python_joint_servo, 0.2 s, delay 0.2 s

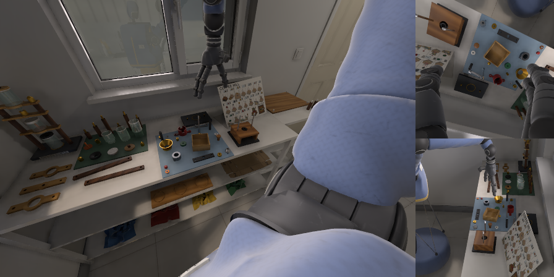R joints -12 134 16 112 -71 39 40, 612 -520 361, 0 1 -100, 0 100 1, 152, tips 0 -92 177, 15 90 178, -15 90 178. Torso joints 585. Base. Camera 115 -68 628, 57 -48 -66, -65 -76 -1
arm.servo_j([-0.216, 2.337, 0.284, 1.951, -1.231, 0.674, 0.701])
arm.gripper.move(0.152)
arm.move_thumb(0.000, -0.092, 0.177)
arm.move_index(0.015, 0.090, 0.178)
arm.move_middle(-0.015, 0.090, 0.178)
torso.move(0.585)
base.move(0.000, 0.000, 0.000)

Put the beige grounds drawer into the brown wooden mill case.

arm.servo_j([-0.212, 2.335, 0.280, 1.953, -1.232, 0.672, 0.698])
base.move(0.000, 0.048, 0.139)
